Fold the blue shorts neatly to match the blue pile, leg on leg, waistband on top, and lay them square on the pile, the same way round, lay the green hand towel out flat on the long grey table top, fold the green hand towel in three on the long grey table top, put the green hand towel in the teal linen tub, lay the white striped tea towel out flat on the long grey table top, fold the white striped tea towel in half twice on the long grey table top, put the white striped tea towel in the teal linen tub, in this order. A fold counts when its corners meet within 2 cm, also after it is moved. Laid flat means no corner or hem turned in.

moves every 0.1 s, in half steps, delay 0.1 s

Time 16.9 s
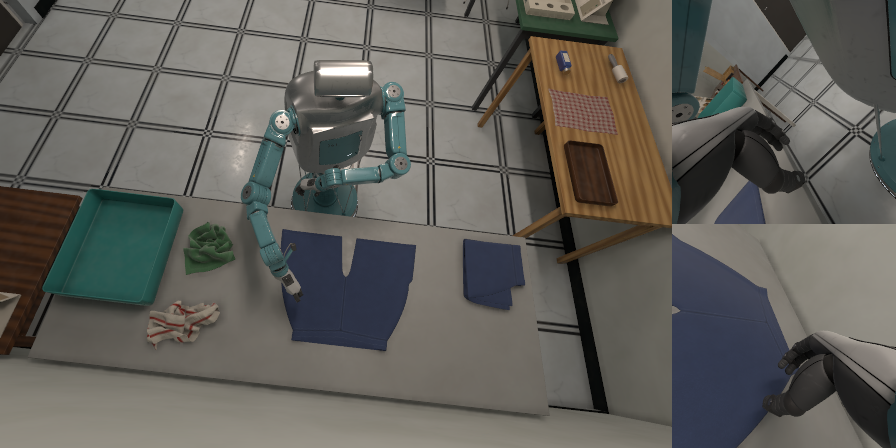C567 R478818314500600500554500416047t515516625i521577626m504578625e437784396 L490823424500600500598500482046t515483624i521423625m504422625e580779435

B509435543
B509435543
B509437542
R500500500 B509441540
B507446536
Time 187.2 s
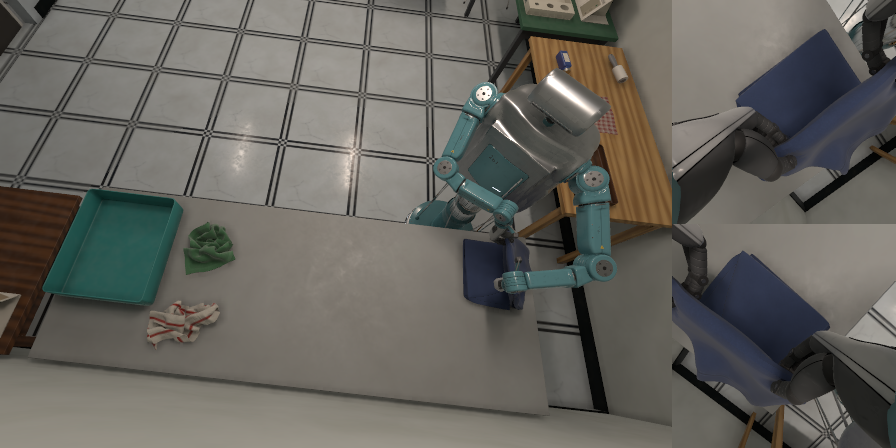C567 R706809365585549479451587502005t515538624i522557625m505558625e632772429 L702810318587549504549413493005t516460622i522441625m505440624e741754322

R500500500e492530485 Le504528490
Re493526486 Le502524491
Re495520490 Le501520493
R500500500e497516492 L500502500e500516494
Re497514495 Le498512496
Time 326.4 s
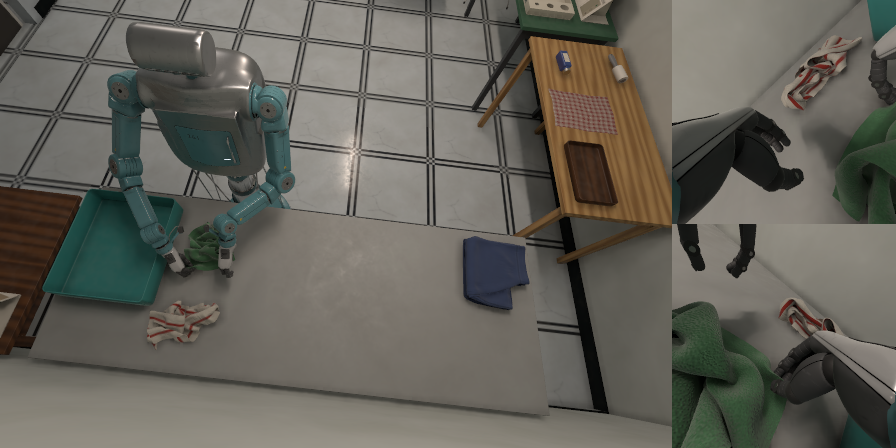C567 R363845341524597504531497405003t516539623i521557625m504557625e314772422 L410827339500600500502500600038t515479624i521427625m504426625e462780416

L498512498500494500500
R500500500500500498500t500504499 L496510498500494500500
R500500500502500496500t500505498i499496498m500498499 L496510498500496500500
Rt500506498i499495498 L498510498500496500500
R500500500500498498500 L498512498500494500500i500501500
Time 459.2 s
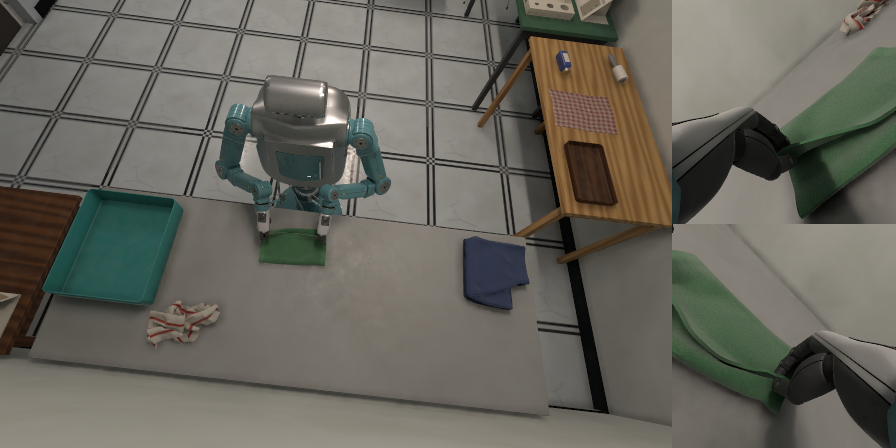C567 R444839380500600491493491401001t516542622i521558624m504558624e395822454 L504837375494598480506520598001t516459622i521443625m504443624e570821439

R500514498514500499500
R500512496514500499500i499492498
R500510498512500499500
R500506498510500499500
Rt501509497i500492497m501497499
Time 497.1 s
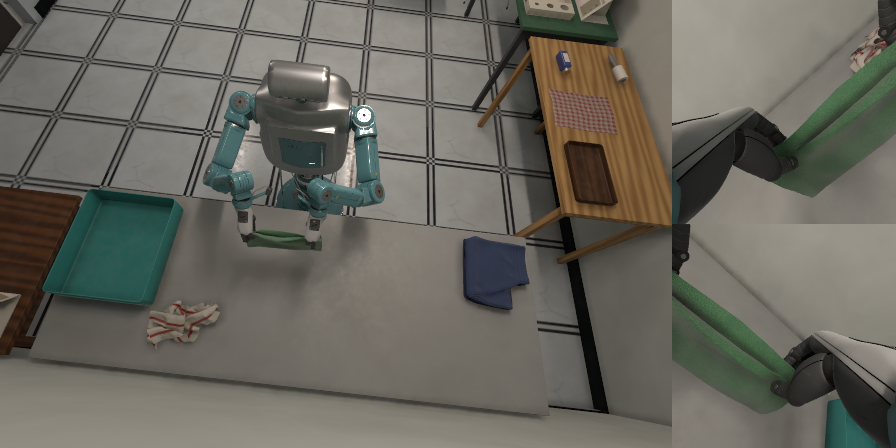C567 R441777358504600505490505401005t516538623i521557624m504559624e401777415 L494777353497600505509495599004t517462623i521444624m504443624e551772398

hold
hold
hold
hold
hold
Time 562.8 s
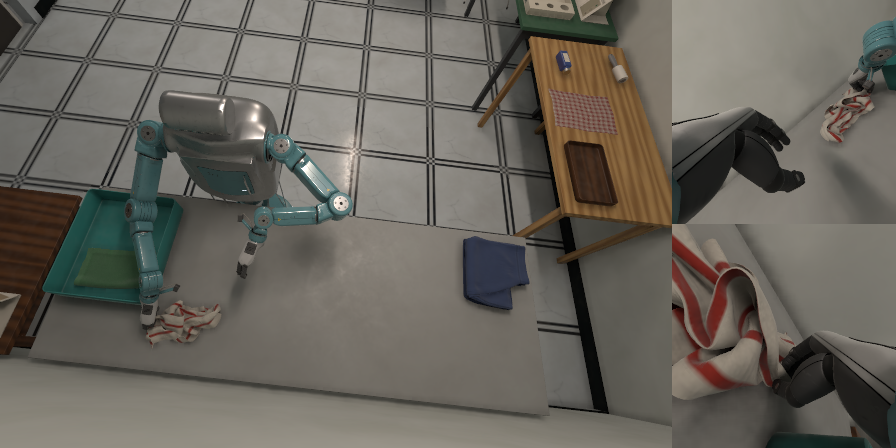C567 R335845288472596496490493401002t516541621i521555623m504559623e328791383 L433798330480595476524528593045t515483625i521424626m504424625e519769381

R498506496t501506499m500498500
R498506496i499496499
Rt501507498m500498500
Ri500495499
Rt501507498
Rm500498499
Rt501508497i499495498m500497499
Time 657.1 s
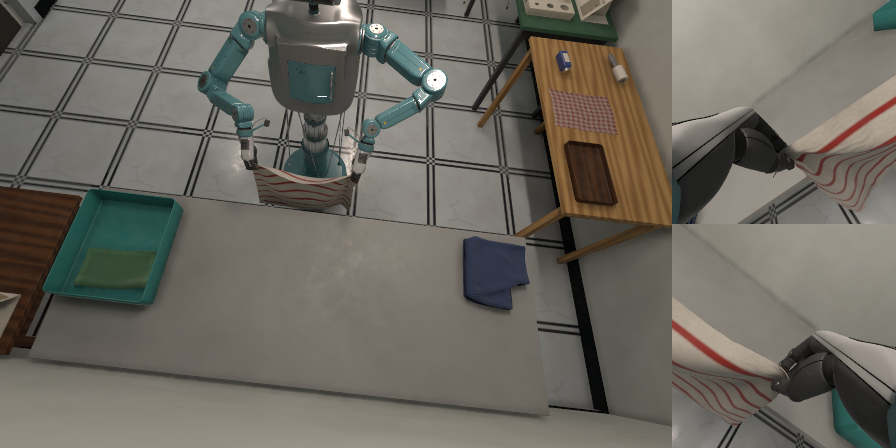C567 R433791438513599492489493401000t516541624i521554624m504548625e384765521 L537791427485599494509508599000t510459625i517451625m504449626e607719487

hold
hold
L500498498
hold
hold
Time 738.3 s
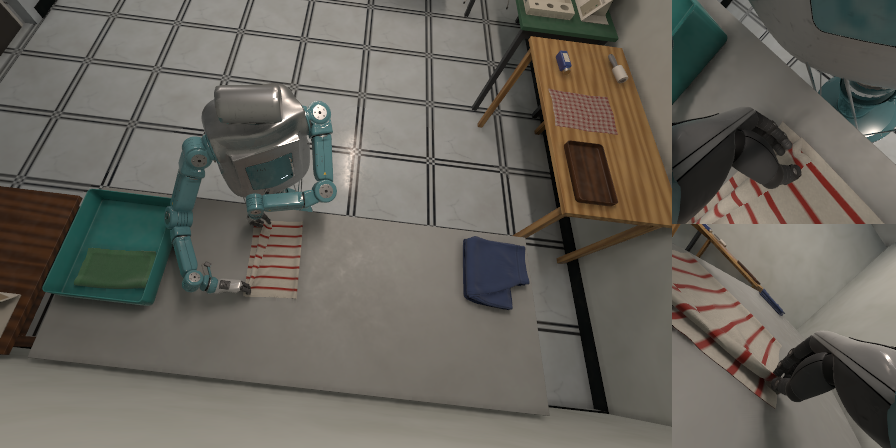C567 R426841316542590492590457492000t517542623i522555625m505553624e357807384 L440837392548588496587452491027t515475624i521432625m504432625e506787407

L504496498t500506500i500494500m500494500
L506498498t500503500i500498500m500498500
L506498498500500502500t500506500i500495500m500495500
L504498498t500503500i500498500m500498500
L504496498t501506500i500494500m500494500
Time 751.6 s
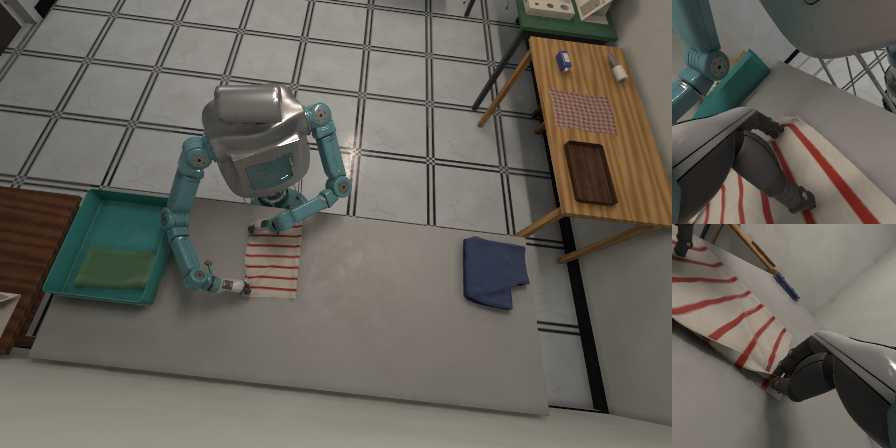C567 R424843317523597494597477491000t517542623i522555625m505553624e356804381 L440845385497600501599503490096t516508623i521394624m504394625e522801422

R492502501503500514500t499500499i499498499m500503500 L498500500500500498500
R492502499503500512500t499492501i499504500m499507501 Lt500502501m499500500
R492500499501500510500 Lt500504501
R494500502501500508500t499490501i500508500m500509501
R494500502502500506500t499495501i500504501m500504501 L500502500500500498500t500503499
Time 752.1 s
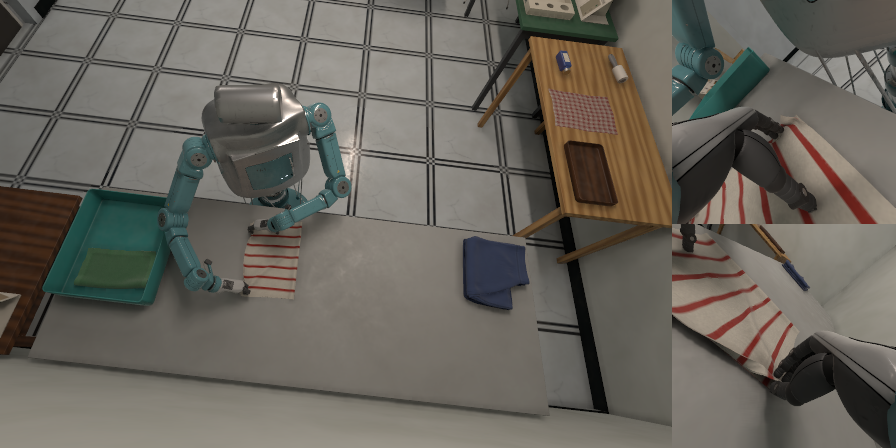C567 R421843317512599496599487490007t516537624i521558625m504558625e355801379 L440845385498600500599502490096t515510624i521394624m504394625e522800421

R494500502502500506500t500495500i500505500m500504500
R494500500t500497500
R494500500502500504500t500496500i500504500m500504500
R494500500502500504500m500502500
R494500502t500495500i500505500m500505500
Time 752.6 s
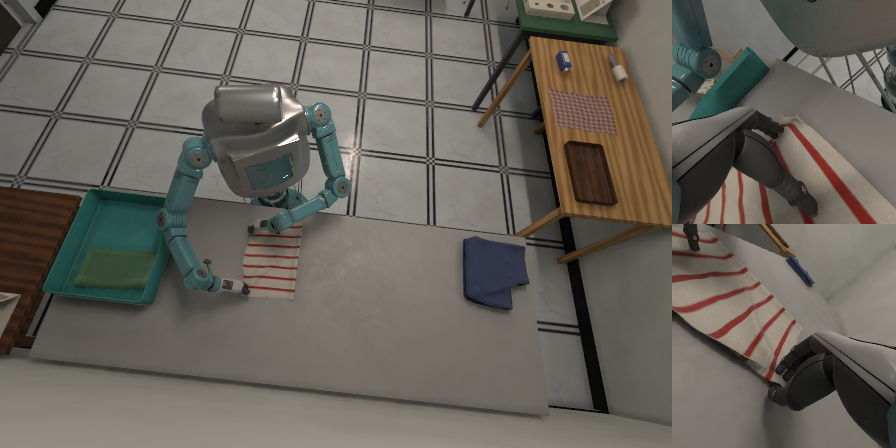C567 R419843317507600497599493490022t515528624i521565625m504565625e354800378 L440845385498600500599502490096t515513623i521394624m504394625e521800421

R494500502500500504500
hold
hold
hold
R500494500500498498500 Lm501500500
R498484502
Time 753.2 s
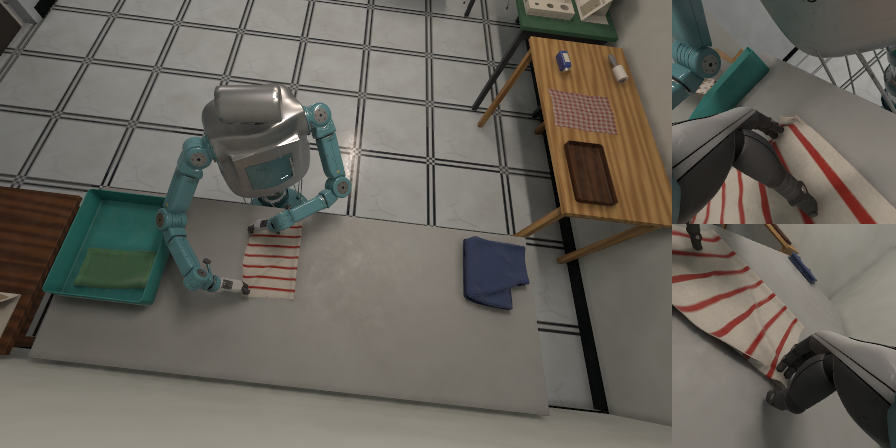C567 R418843317505600497599495490030t515524624i521569625m504570625e354800378 L440845385498600500599502490096t515513623i521394624m504394625e521800421

R498476506500500496500
R497472510500500494500t500497500i500502500m500502500
R497474518501500492500
R496480524501500490500i500503500m500503500
R496488526501500490500t500497500i500503500m500503500
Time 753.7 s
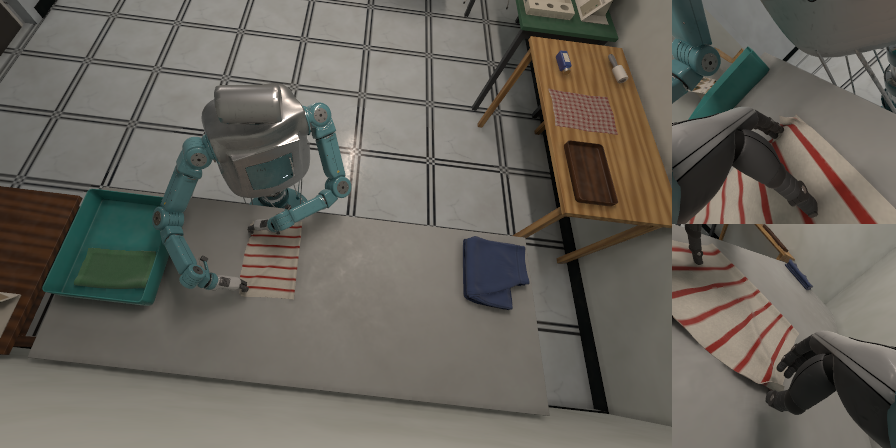C567 R418838319508600497599491491033t515523624i521570625m504571625e351799379 L440845385498600500600502490096t515513623i521394624m504393625e521800421

R498492526499500492500i500503500m500503500
R498496522498500494500t500496500i500503500m500503500 Lm499500500
R497498518500500496500
R499500516500500496500i500502500m500502500
R499500512 Lm500501500
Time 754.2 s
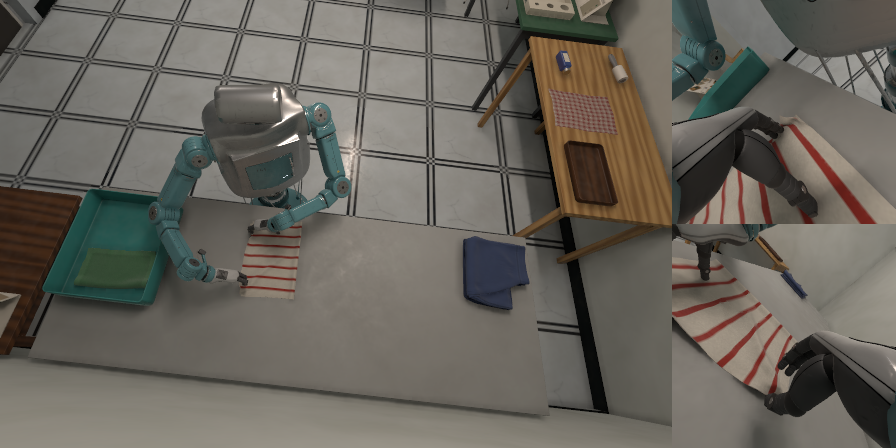C567 R417835326516599497598484490042t515518624i521575625m504575625e345799384 L440845385498600500600502490096t515513622i521394624m504393625e521800421

R500500506500500498500
hold
hold
hold
Re488482493
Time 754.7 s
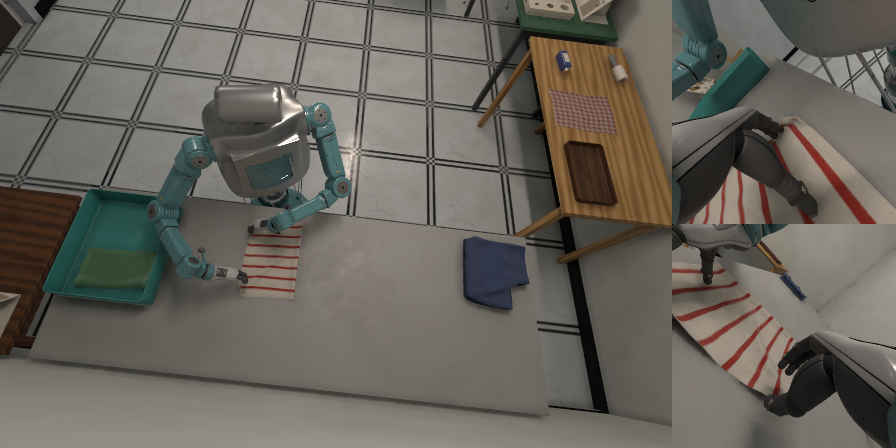C567 R417835327517598497598482490044t514518624i521576625m504576625e344799386 L440845385498600500599502490096t515513622i521394624m504394625e521800421

Re477464486
Re473458484 Lm500501501
Re477460484
hold
hold
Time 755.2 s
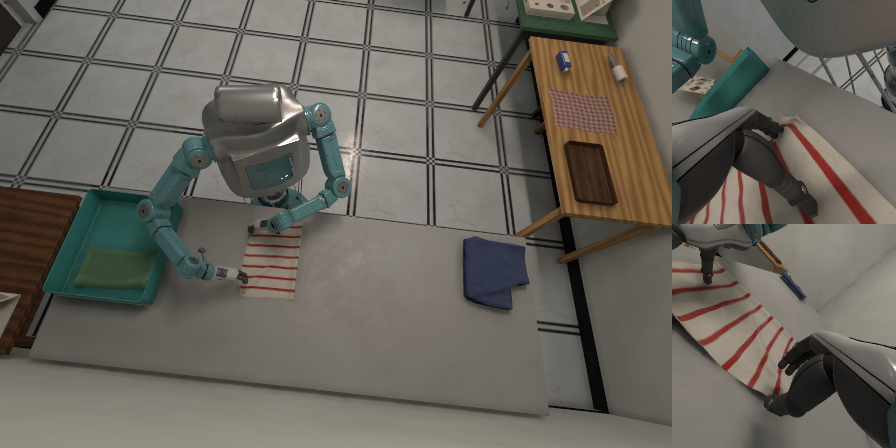C567 R417835327517598497598483490044t515518624i521576625m504577625e340792383 L440845385498600500599502490096t515513622i521394624m504394625e521800421

hold
R501500508t501498500i500501500m500501500
R501500518502498498500t501497500i500503500m500503500
R502500526502498496500
R502502532504498496500t500498500
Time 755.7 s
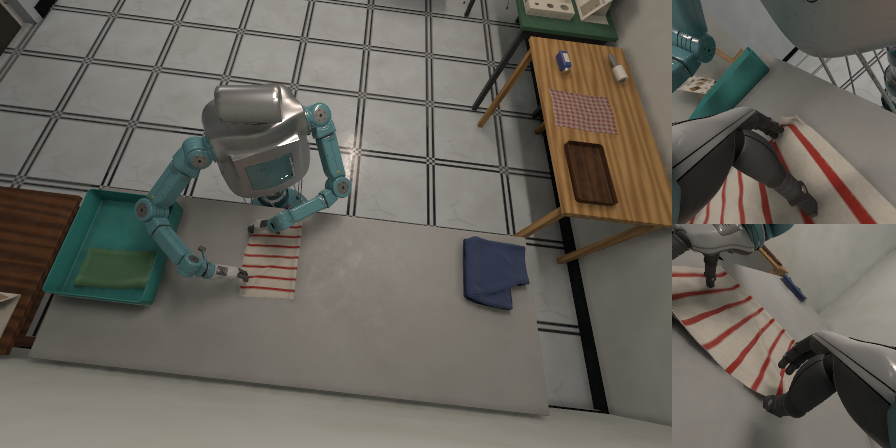C567 R417835330518598498598482491048t515516624i521578625m504578625e338791383 L440845385498600500599502490096t515513622i521394624m504394626e521800421

R503504538504496496500t500497500i500503500m500503500
R505504540504496496500e481488515
R505506542504498496500t500496500i500503500m500503500
R505508542504498496500
R507512543504498496500t500497500i500503500m500503500
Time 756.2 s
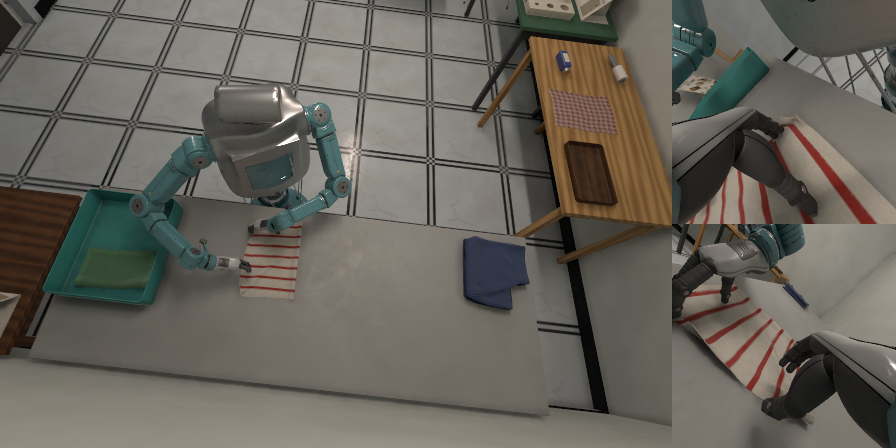C567 R419836340521598501597479492055t515512624i521582625m504582625e334788387 L440845385498600500599502490096t515513622i521394624m504394626e521800421

R509514541502498496500
R510518533
R510520525
R511520517
R509516511 Lm500500499
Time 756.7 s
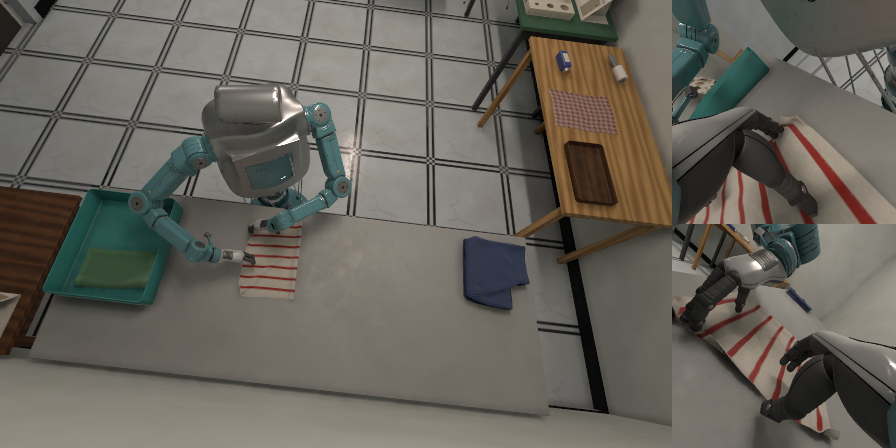C567 R421841349523597503597477493060t515510624i521584625m504585625e332789391 L440845385498600500599502490096t515513622i521394624m504394626e521800421

R504510504
hold
R500500500
Lm500501501
hold
R500500504
R501500508
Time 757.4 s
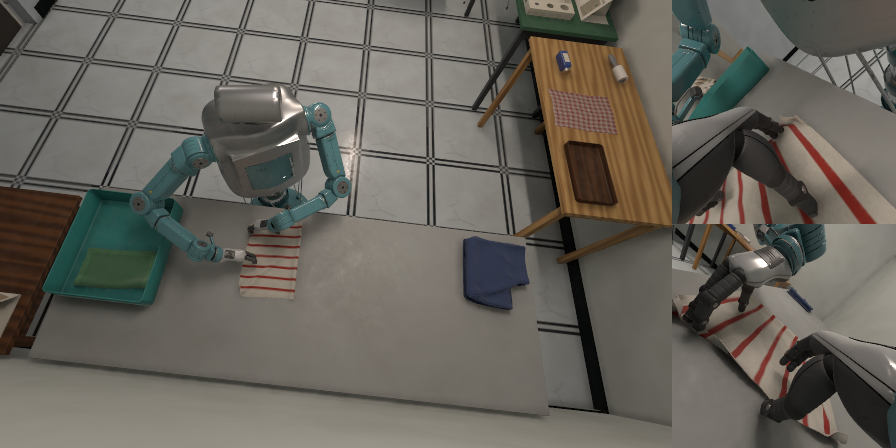C567 R422842350523597503597477493060t515510624i521584625m504585625e332790391 L440845385498600500599502490096t515513622i521394624m504393625e521800421

R501500510
R501500510
R501500512
R501500512
R501500512
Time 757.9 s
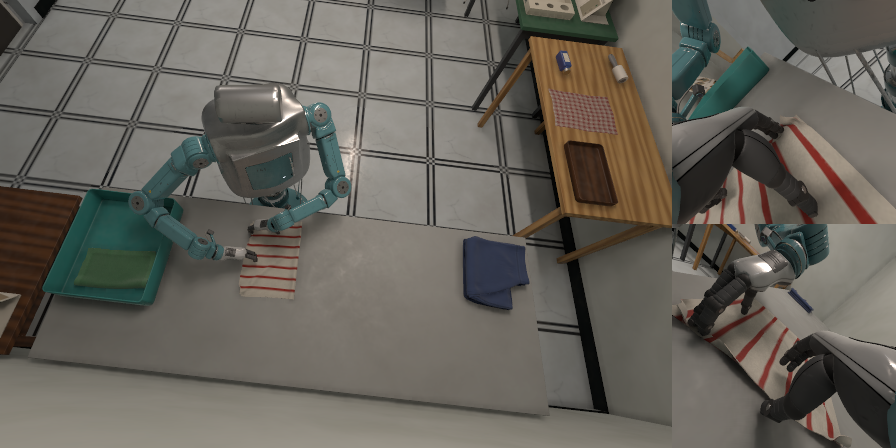C567 R422842353523597503597477493060t515510624i521584625m504585625e331790392 L440845385498600500599502490096t515513622i521394624m504394625e521800421

R501500510
R501500512500500498500
R501500512
R501500512
R501500510
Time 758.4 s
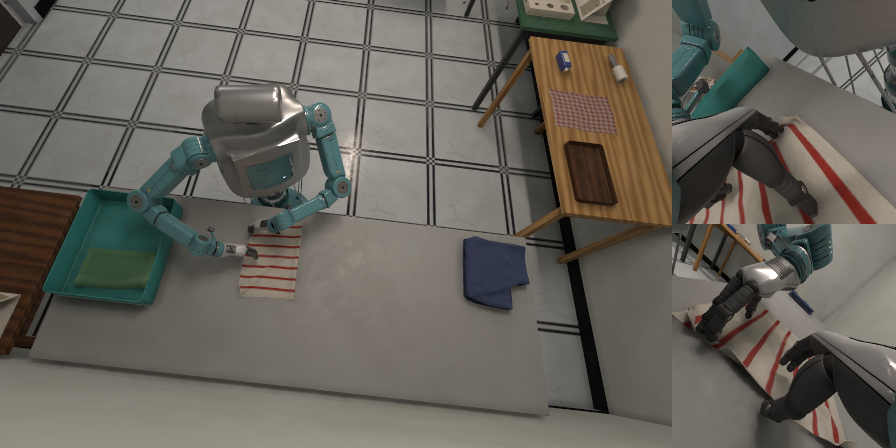C567 R423842356524597503597476493060t515510624i521584625m504585625e330789393 L440845385498600500599502490096t515513622i521394624m504394625e521800421

R501502512
R503502512
R503500512
R503500510
R501500510
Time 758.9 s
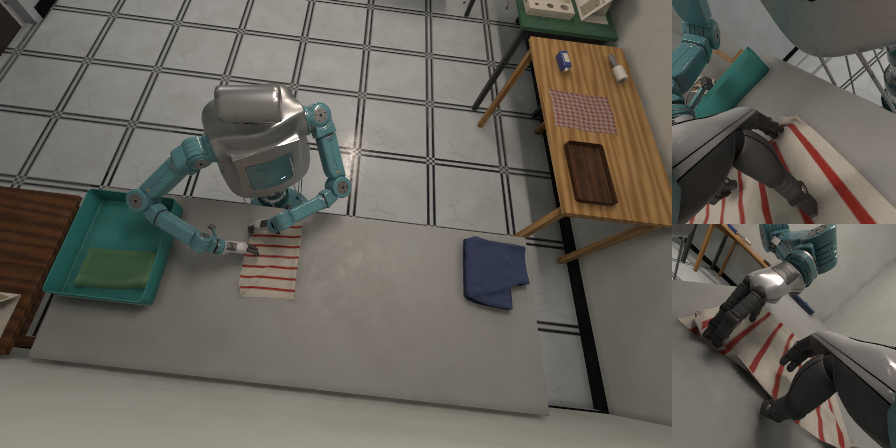C567 R423842359524597503597476493060t515510624i521584625m504585625e329788394 L440845385498600500599502490096t515513622i521394624m504394625e521800421

R501500512
R501500512
R503500510
R503500510
R503500510 Lm500501501
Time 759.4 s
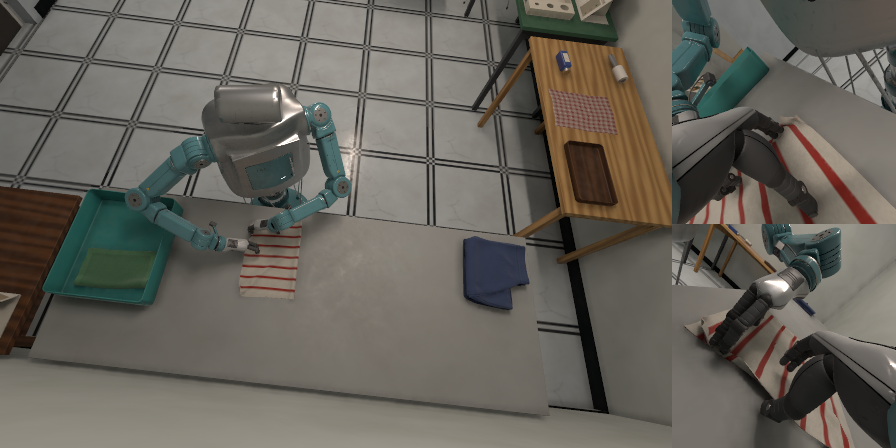C567 R424842362524597503597476493060t515510624i521584625m504585625e329788395 L440845385498600500599502490096t515513622i521394624m504394625e521800421

R503500512
R505502510
R507502509
R507500509
R510500507
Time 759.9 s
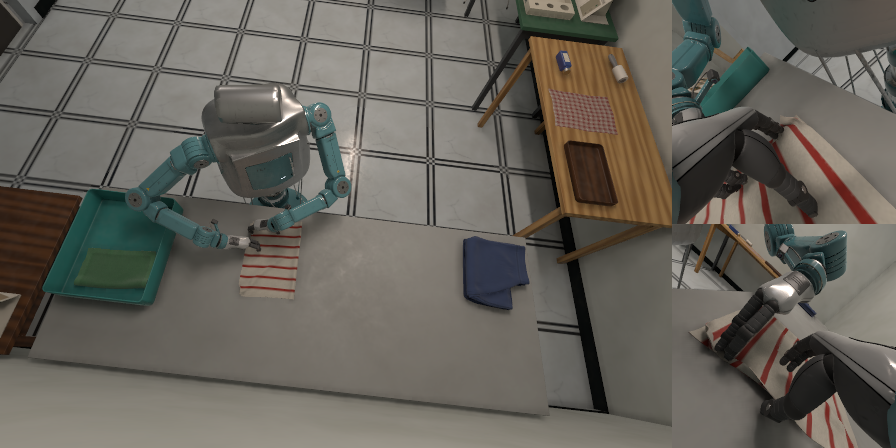C567 R425843365524597503597476493060t515510624i521584625m504585625e329788396 L440845385498600500599502490096t515513622i521394624m504394626e521800421

R510500505
R512500503
R512500503
R512500501
R512500499 Lm500500499
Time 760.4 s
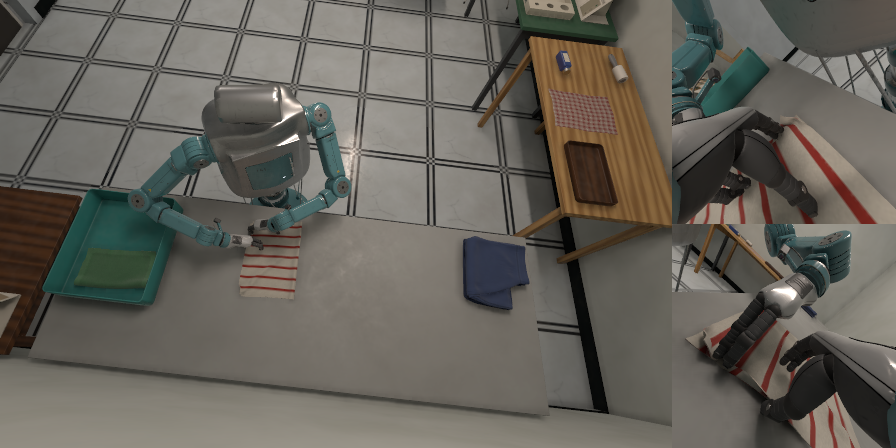C567 R428843366524597503597476493060t515510624i521584625m504585625e330790396 L440845385498600500599502490096t515513622i521394624m504394626e521800421

R512500499
R510500501
R510500499
R512500499
R512500499 Lm500501501
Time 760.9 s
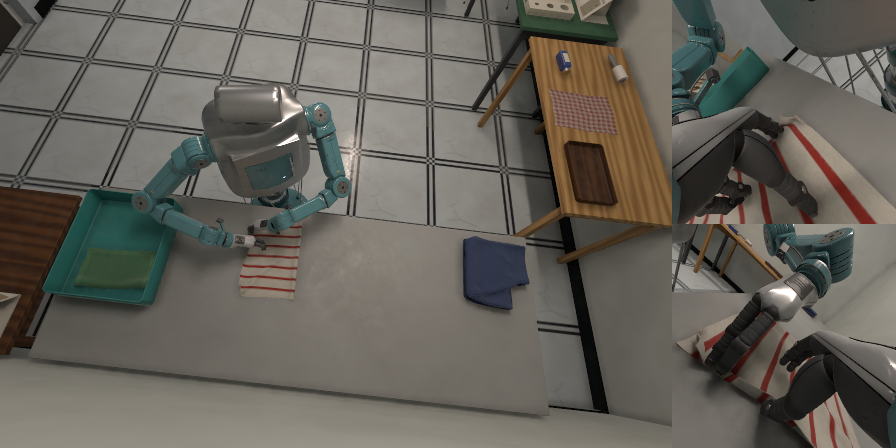C567 R431843366524597503597476493060t515510624i521584625m504585625e332793395 L440845385498600500599502490096t515513622i521394624m504393625e521800421

R510500499
hold
hold
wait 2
R502502500
R504502500
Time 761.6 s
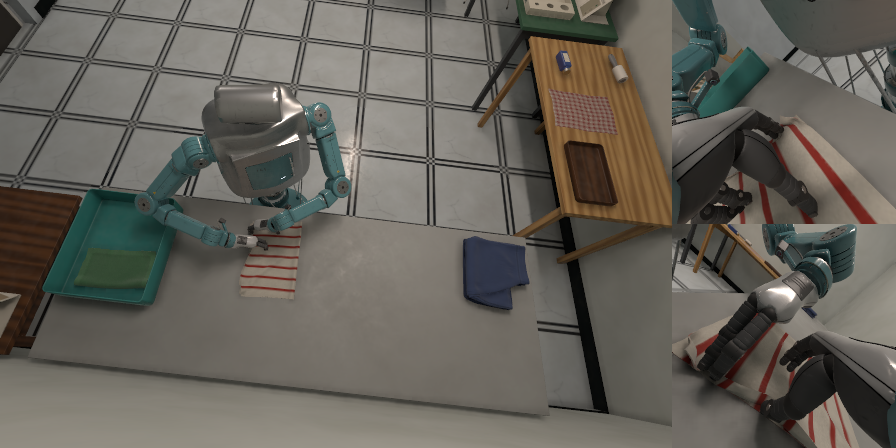C567 R433843366524597503597476493060t515510624i521584625m504585625e334795395 L440845385498600500599502490096t515513622i521394624m504394625e521800421

R504500500
R504500500
R504502498
R502504498
R500504500
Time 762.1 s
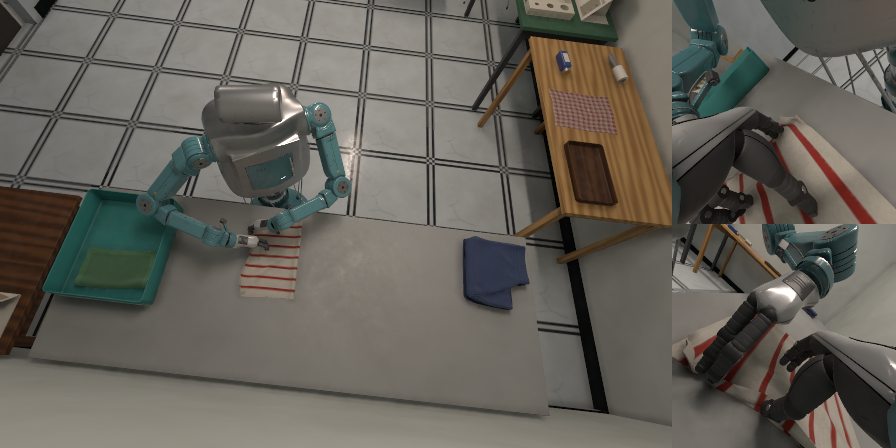C567 R434843366524597503597476493060t515509624i521584625m504585625e335796394 L440845385498600500599502490096t515513622i521394624m504394625e521800421

R500506500
R500508500
R500500500 L500500500500500500500
hold
Rt500499501
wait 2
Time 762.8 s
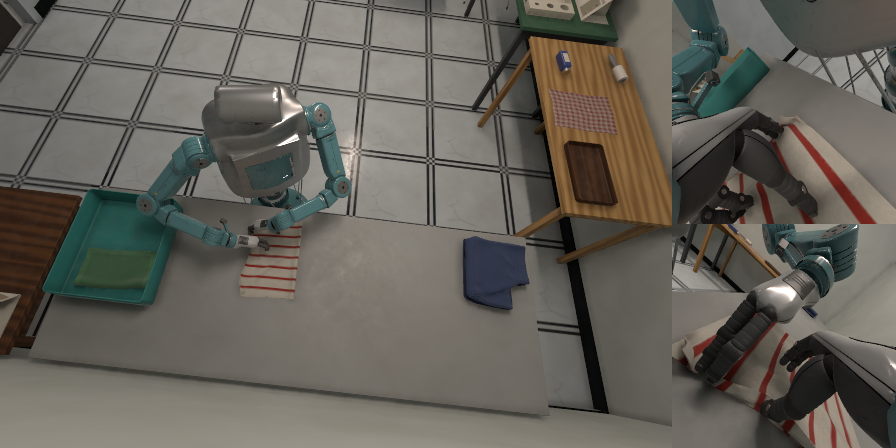C567 R434843366524597503597476493060t515509624i521584625m504585625e335796394 L440845385498600500599502490096t515513622i521394624m504394625e522800421

hold
L500494498t500498501i500501500m500501500
L502488498500500498500t500496502i500503501m500503500
L504480500t500494502m500501500
L506478500498500498500t500491502i500502500m500502500
Rt500499499 L508480499t500498500m500504500
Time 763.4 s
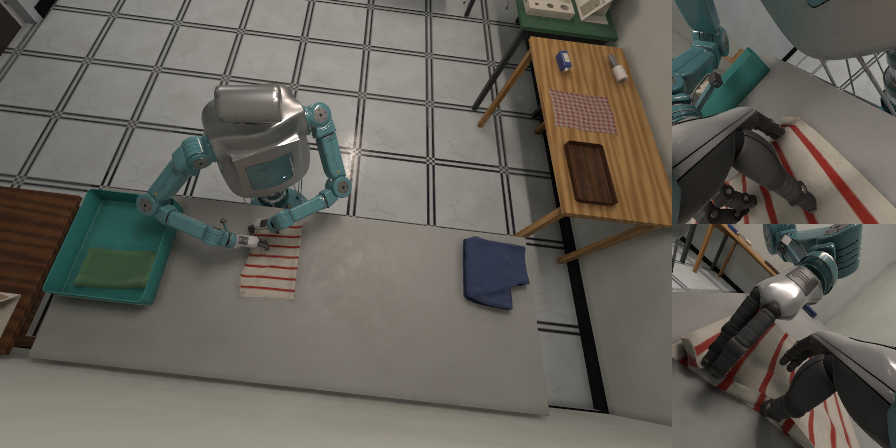C567 R434843366524597503597476493060t515509625i521584625m504585625e335796394 L440843385499600500600501490096t515510624i521398626m504396625e522799420

L510486497500500498500t500496501m500502500
L512488497t500501499i500496499m500501500
L514490497t500497500i500497499m500505500
L516492497m500505500
L518494495t499497500i500503499m500505500
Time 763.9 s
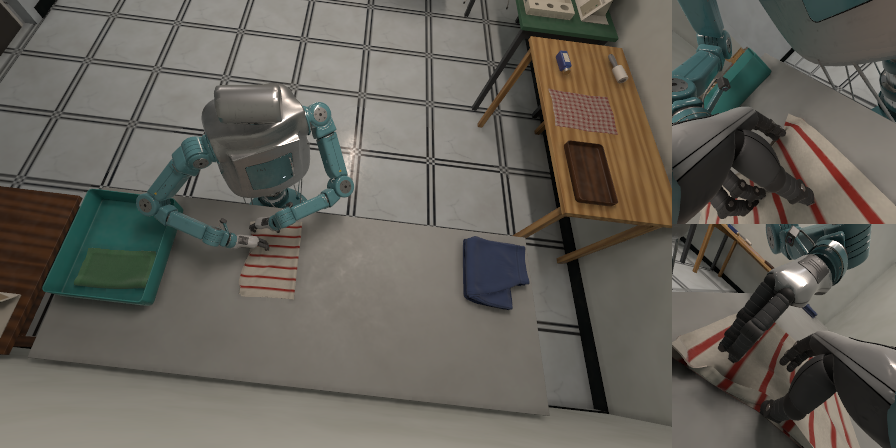C567 R434843366524597503597476493060t515509624i521584625m504585625e335796394 L443839384500600500600500490089t516504625i521401626m504399625e524797420

L518494495t499497499m500505500
L520494495i500505500m500505500
L522494496t500497500i500504500m500505500
L523494494t500495500i500504500m500505500
Rt500500501 L521496493i500503500m500504500
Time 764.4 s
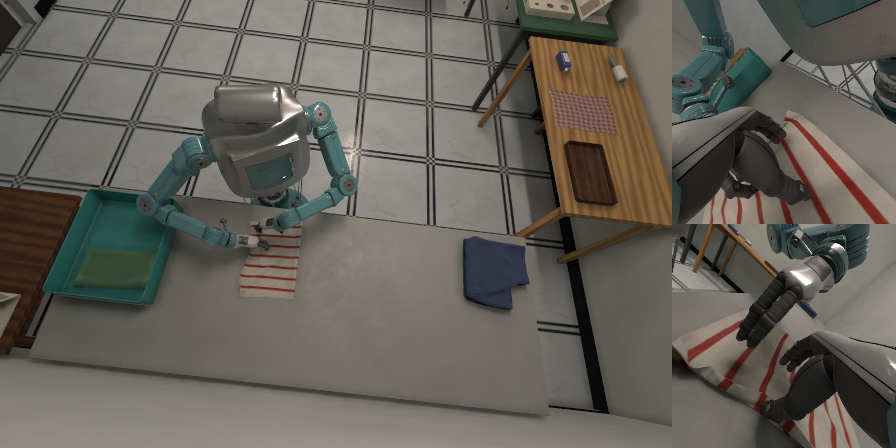C567 R434843366524597503597476493060t515509624i521584625m504585625e335796394 L448837383500600500600500490077t515499624i521406626m504408625e528796421

L523496494t500495500i501503500m500505500
L523496494t500496500i501504500m500504500
L521496493t500495500i500503500m500505500
Rt500499500 L521498493t500496500i500504500m500504500
L521500491t500496500i500504500m500505500
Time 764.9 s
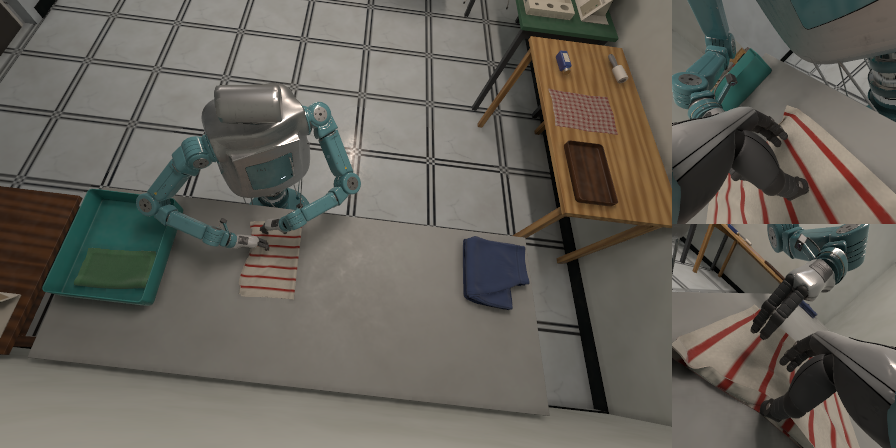C567 R434843366524597503597476493060t515510625i521584625m504585625e335796394 L454836382500600500600500490064t515492624i521412626m504415625e531795422

L519500491t500496500
L519500489t500496500i500504500m500505500
L519502485t500496500i500504500
L520502479t500496500i500504500m500505500
Rt500499499 L520502475t500496500i500505500
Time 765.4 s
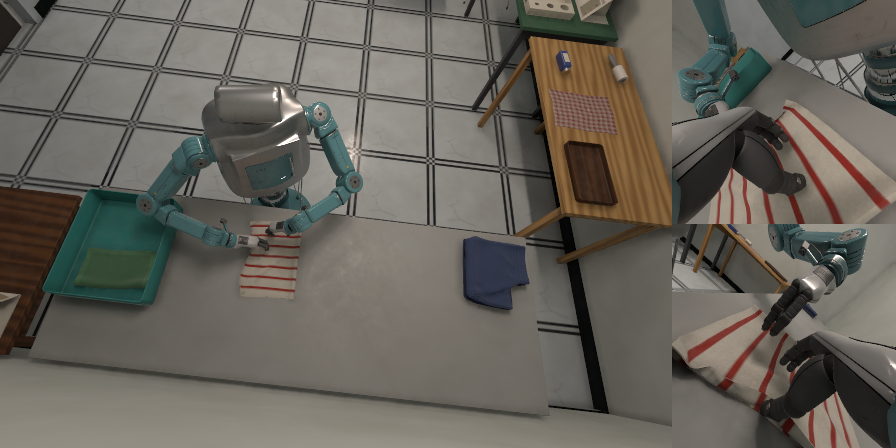C567 R434843366524597503597476493060t515510625i521584625m504585625e335796394 L459836379500600500600500490052t515486624i521418626m504422625e533794422

L518502471t500496500i500505500m500505500
L518502469t500496500i500505500
L518502467t500496500i500506500m500505500
L517502465t500496500i500506500
L515502465t500496500i500506500m500505500
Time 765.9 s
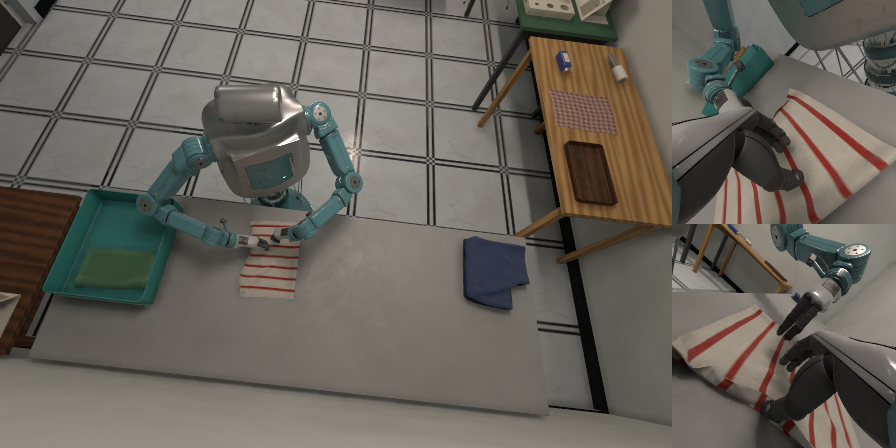C567 R434843366524597503597476493060t515509624i521584625m504585625e335796394 L464836371500600500600500490039t515480624i521425626m504428625e532792420

L513504465t500496500i500505500
L510504467t500496500i500506500m500505500
Rt500499501 L508504469t500496500
L506506470t500496500i500505500m500504500
L502510474t500495500
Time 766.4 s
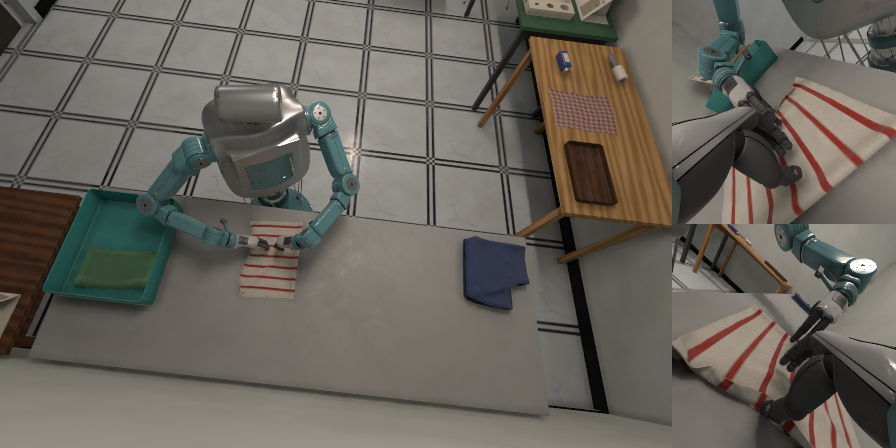C567 R434843366524597503597476493060t515509624i521584625m504585625e335796394 L467837362500600500600500490025t515475624i521434626m504435625e528790416

L500514476t500495500i500505500m500504500
L500518478t500495500
L499520482t500495500i500503500m500503500
L499520486t500497499i500504499m500502499
L499516490t501492498i500507498m500504499
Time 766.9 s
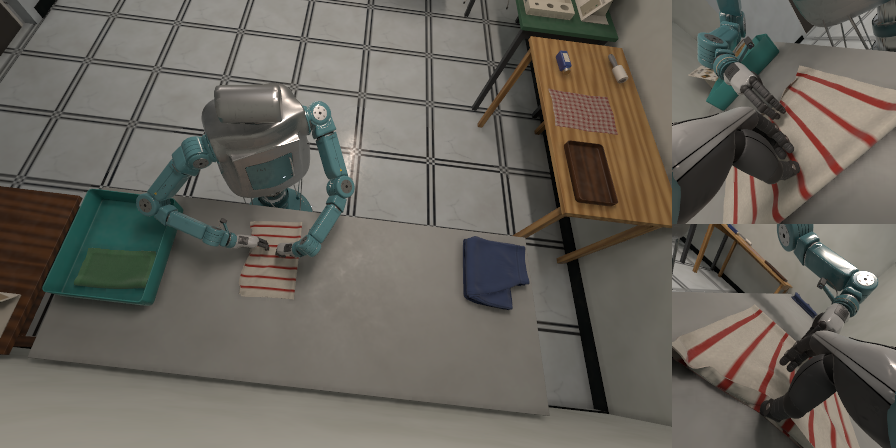C567 R434843366524597503597476493060t515509625i521584625m504585625e335796394 L468841356500600500600500490013t515468625i521440626m504440626e523789413

Lt500499500i500500499m500501500
Li500498501
hold
Rt500499499
hold
hold
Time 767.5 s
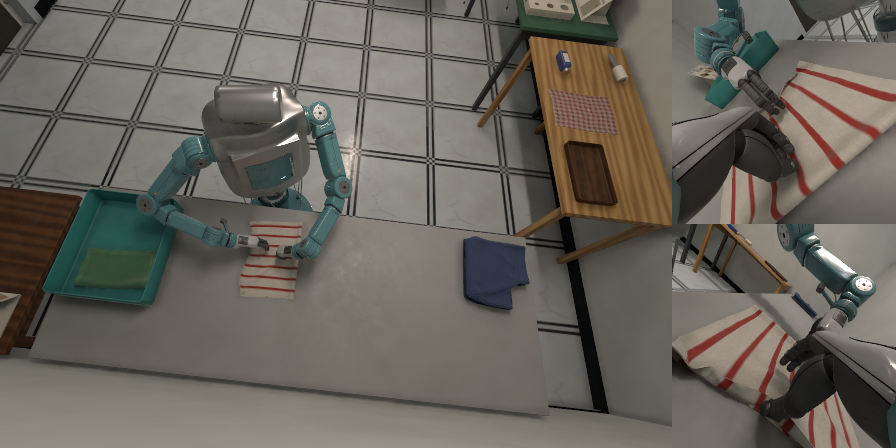C567 R434843366524597503597476493060t515509625i521584625m504585625e335796394 L467843355500600500600500490009t515465624i521441626m504441625e521789413

L500500498
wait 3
R500502500t499500501
R500504500
R500506500
hold
hold
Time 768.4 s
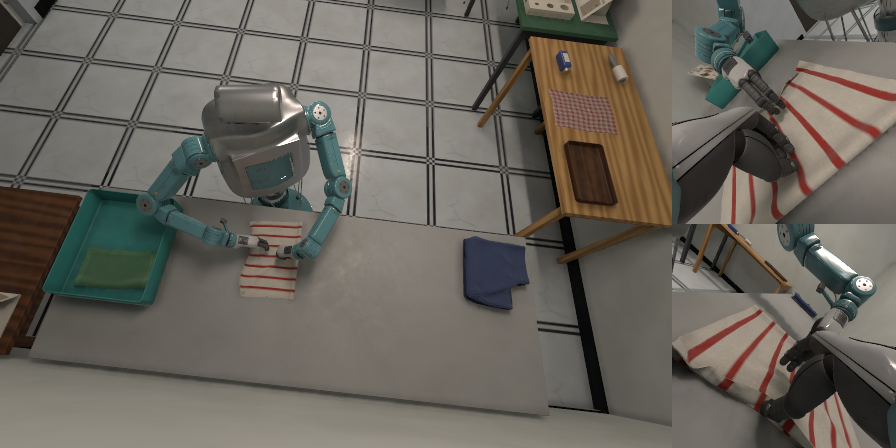C567 R434843366524597503597476493060t515510625i521584625m504585625e335796394 L467843355500600500600500490009t515465624i521441626m504441625e521789412

R502504500
hold
Rt500499500
R500504500
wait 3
L500502500
L500504500
L500506498
L500506498
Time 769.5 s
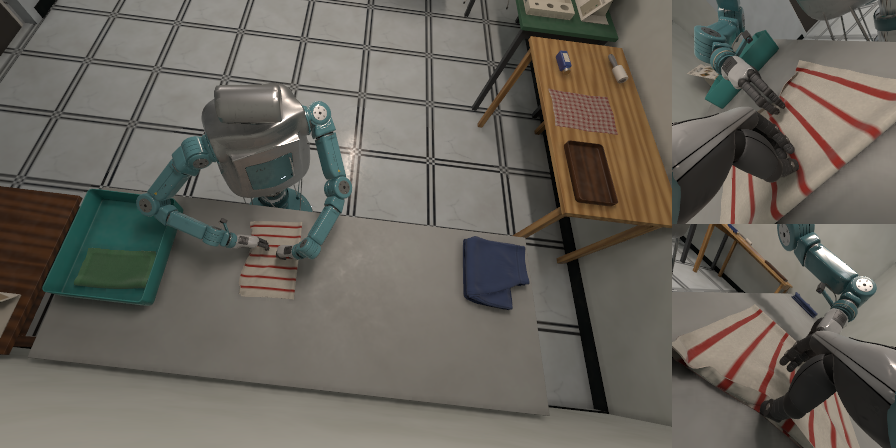C567 R434843366524597503597477493060t515509625i521584625m504585625e335796394 L467844355500600500600500490009t515465624i521441626m504441625e521789413

Rt500499499 L500504500
L500504500
L502504500
L500506500
hold
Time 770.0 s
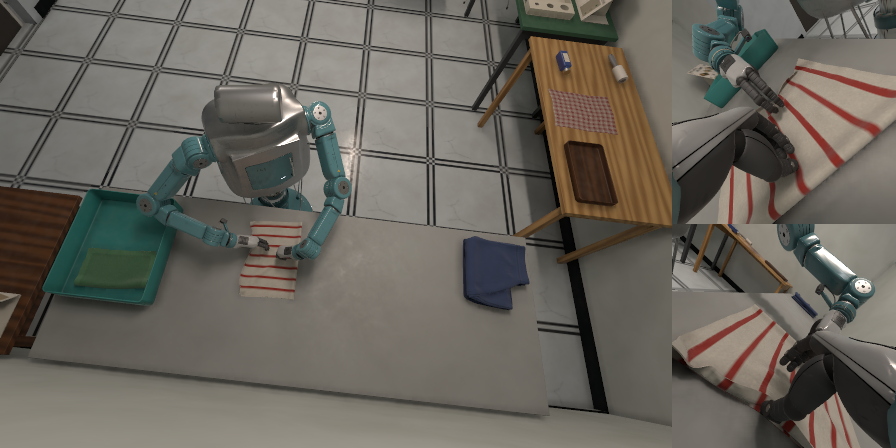C567 R434843366524597503597477493060t515509624i521584625m504585625e335796394 L467845355500600500600500490009t515465624i521441626m504441625e520790413

Rt499499501 L500500500i500500499
hold
Rt500500501 Li500499500
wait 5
L502502498
L504502498
L506502498
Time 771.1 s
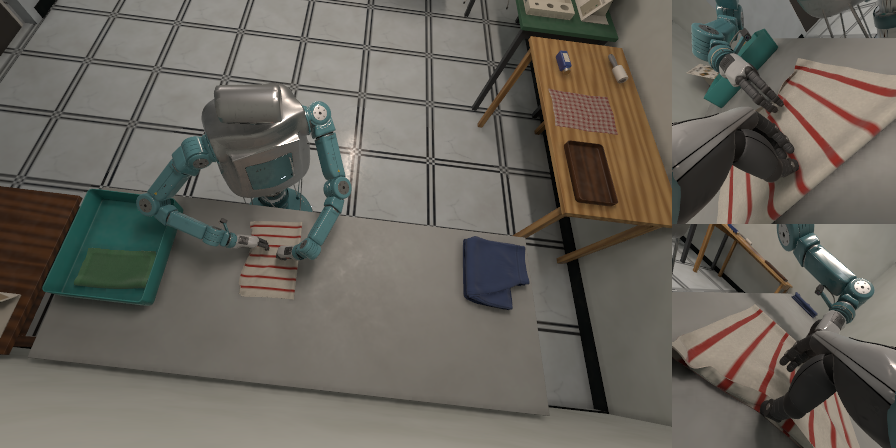C567 R434843366524597503597477493060t515509625i521584625m504585625e335796394 L468845355500600500600500490009t515465624i521441625m504441625e520790413

L506502500
L506502500
L506502500
L506500498
L506502498
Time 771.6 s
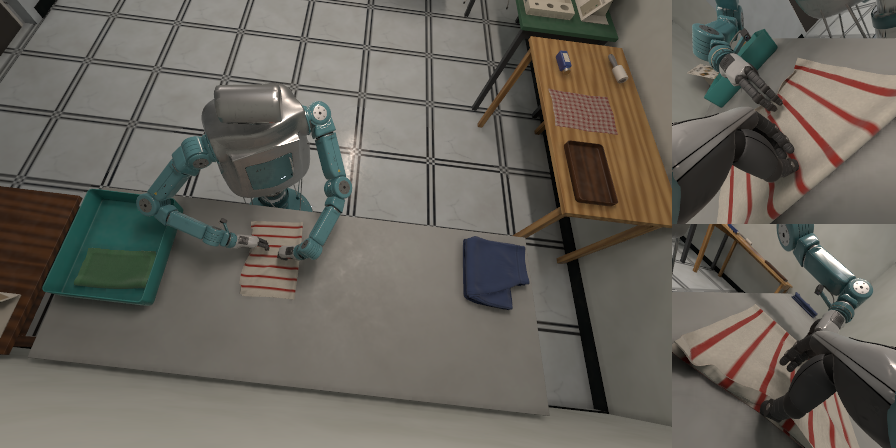C567 R434843366524597503597477493060t515509625i521584625m504585625e335796394 L469845355500600500600500490009t515465624i521441625m504441625e521790413

L504502498
Rt500499499 L504500500
L506502498
hold
R500504500
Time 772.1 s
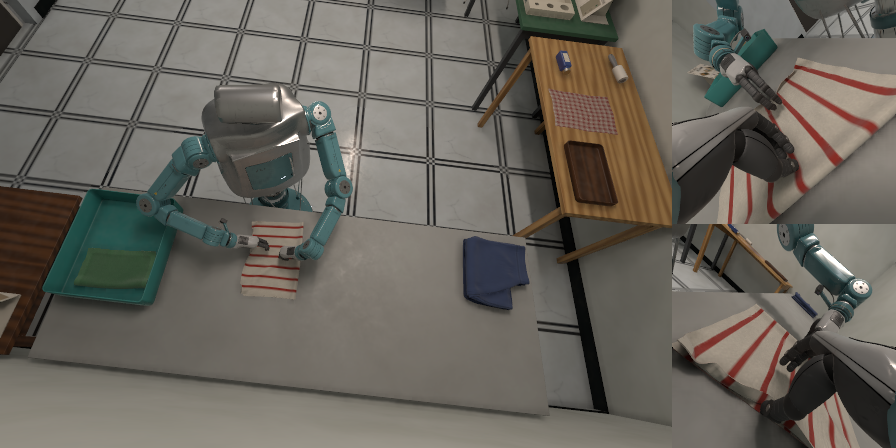C567 R434843366524597503597477493060t515509624i521584625m504585625e335796394 L470845354500600500600500490009t515465624i521441625m504441625e521790413

hold
Rt500499501
Lm499499500
R500506500 L502502500t499500500
R500506500 L504500500i500501500
R500504500 L506500500t499501500
L506502500t500501500
L504502500m501501500
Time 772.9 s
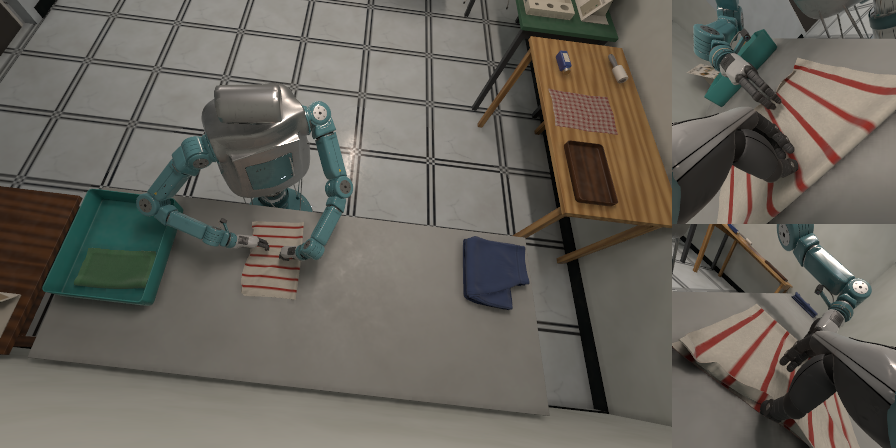C567 R434843366524597503597477493060t515510624i521584625m504585625e335796394 L471845355500600500600500490010t515465624i521441626m504440625e522790413

L504500500
L506500500
L506500500
L506502500
Li500500499
